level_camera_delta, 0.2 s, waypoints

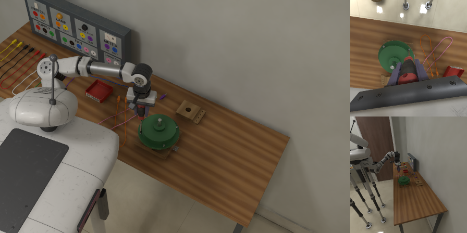R -30 1347 1085, 1 100 0, -99 1 15, 32. Base. Camera 1569, 6 78 62, 100 -8 0

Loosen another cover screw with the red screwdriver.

R500500500500561500468 B500500500
